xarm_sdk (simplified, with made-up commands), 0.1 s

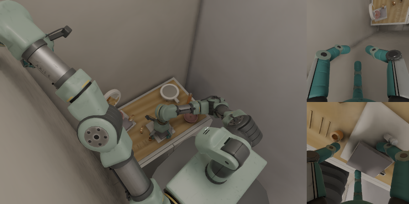R 395 -140 43, 1 10 -99, -17 -98 -10, 87, tips 0 -51 146, 45 27 147, -44 26 146. L 584 154 772, 41 -20 -89, -89 -30 -34, 40, tips 0 28 147, 24 -14 146, -24 -14 147. Base. Camera 36 236 1265, 38 -35 -86, -69 -72 -2
right.set_servo_cartesian([395.2, -139.5, 42.7, -174.1, 0.6, -9.6])
right.set_gripper_position(519)
right.move_thumb(0.0, -50.9, 146.5)
right.move_index(44.9, 26.8, 146.6)
right.move_middle(-44.0, 25.6, 146.3)
left.set_servo_cartesian([584.2, 153.6, 771.9, -159.3, -17.8, -77.8])
left.set_gripper_position(236)
left.move_thumb(0.0, 27.6, 146.6)
left.move_index(24.0, -13.9, 146.2)
left.move_middle(-24.1, -14.1, 146.5)
base.move(0.0, 0.0, 0.0)

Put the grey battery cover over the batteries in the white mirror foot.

right.set_servo_cartesian([392.7, -156.1, 42.2, -178.6, 0.3, -9.1])
right.set_gripper_position(458)
right.move_thumb(0.0, -50.9, 147.5)
right.move_index(43.9, 25.8, 146.6)
right.move_middle(-44.0, 25.6, 147.3)
left.set_gripper_position(238)
left.move_index(24.4, -14.0, 146.3)
left.move_middle(-24.4, -14.1, 146.1)
base.move(-0.1, 0.0, 0.0)
